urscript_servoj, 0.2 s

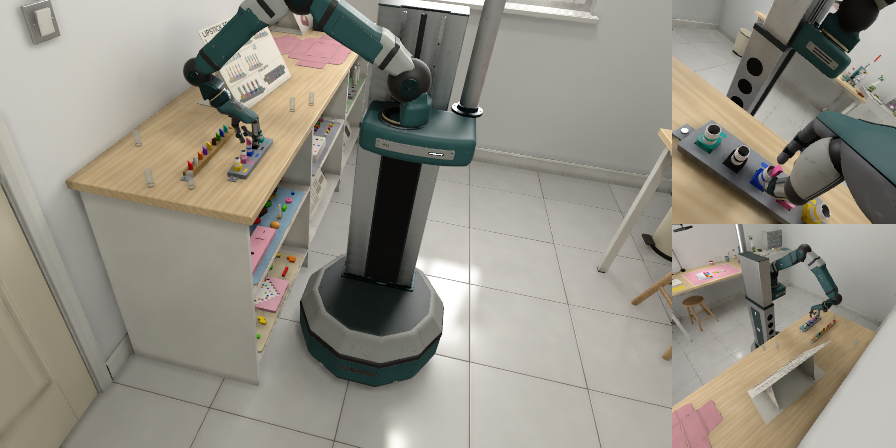R joints 83 51 83 85 -170, 96 -444 865, -11 3 -99, 1 100 2, 12, tips 15 28 124, 15 66 126, 7 44 72. Torso joints 619. Base. Camera 1239 57 1526, -77 -14 -62, -23 97 6
servoj([1.4431, 0.8874, 1.4540, 1.4784, -2.9630])
rq_move(223)
set_thumb([0.015, 0.028, 0.124])
set_index([0.015, 0.066, 0.126])
set_middle([0.007, 0.044, 0.072])
set_torso([0.619])
set_base([0.000, 0.000, 0.0000])

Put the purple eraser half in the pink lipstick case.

servoj([1.4427, 0.8552, 1.4587, 1.5055, -2.9627])
set_index([0.015, 0.067, 0.126])
set_middle([0.006, 0.044, 0.073])
set_base([0.000, 0.000, -0.0002])
